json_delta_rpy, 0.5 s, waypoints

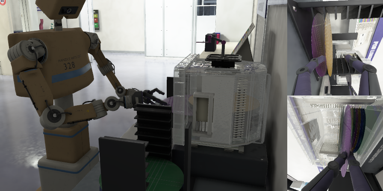R 573 -55 1067, 93 36 7, 7 2 -100, 0, tips 0 26 142, 0 37 158. L 435 424 908, 98 -21 1, -1 0 100, 54, tips 0 35 146, 0 -35 146. Base. Camera 885 -1255 1455, -31 91 -29, 95 32 -2

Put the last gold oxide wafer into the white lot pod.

{"right": {"position": {"x": 46.3, "y": -0.6, "z": 0.4}, "rotation": {"roll": 0.1, "pitch": -0.2, "yaw": 0.0}, "thumb": {"thumb_x": 0.0, "thumb_y": 35.7, "thumb_z": -40.3}, "index": {"index_x": 0.0, "index_y": -62.5, "index_z": -18.0}}, "left": {"position": {"x": 20.8, "y": -5.1, "z": 0.5}, "rotation": {"roll": 0.0, "pitch": 0.1, "yaw": 0.0}, "thumb": {"thumb_x": 0.0, "thumb_y": 0.2, "thumb_z": 0.0}, "index": {"index_x": 0.0, "index_y": -0.2, "index_z": -0.1}}, "base": {"forward": 0.0, "left": -0.1, "turn_left": 0.0}}
